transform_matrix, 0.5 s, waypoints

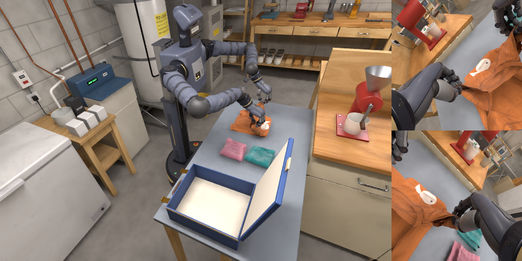R 520 -103 119, 1 0 -100, 98 18 1, 2, tips 16 39 122, 21 56 124, 4 57 124, -13 53 122, -28 55 109. L 508 107 129, 0 0 -100, -98 21 0, 1, tips 16 -40 122, 21 -55 124, 4 -57 124, -12 -54 122, -28 -56 109. Base. Camera 678 -1046 854, -39 66 -64, 89 45 -9
right matrix: -0.175 0.985 0.006 0.520 0.985 0.175 -0.002 -0.103 -0.003 0.005 -1.000 0.119; gripper: 0.002; thumb: 0.016 0.039 0.122; index: 0.021 0.056 0.124; middle: 0.004 0.057 0.124; ring: -0.013 0.053 0.122; little: -0.028 0.055 0.109
left matrix: -0.206 -0.979 -0.003 0.508 -0.979 0.206 0.001 0.107 0.000 0.003 -1.000 0.129; gripper: 0.001; thumb: 0.016 -0.040 0.122; index: 0.021 -0.055 0.124; middle: 0.004 -0.057 0.124; ring: -0.012 -0.054 0.122; little: -0.028 -0.056 0.109
base: 0.000 0.000 0.000

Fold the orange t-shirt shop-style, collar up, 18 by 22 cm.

right matrix: -0.176 0.984 0.005 0.558 0.984 0.176 -0.001 -0.101 -0.002 0.005 -1.000 0.134; gripper: 0.000; thumb: 0.016 0.041 0.122; index: 0.021 0.054 0.123; middle: 0.004 0.058 0.124
left matrix: -0.211 -0.978 -0.003 0.553 -0.978 0.211 0.000 0.107 0.000 0.003 -1.000 0.149; thumb: 0.016 -0.042 0.122; middle: 0.004 -0.056 0.124; ring: -0.012 -0.053 0.122; little: -0.028 -0.055 0.109
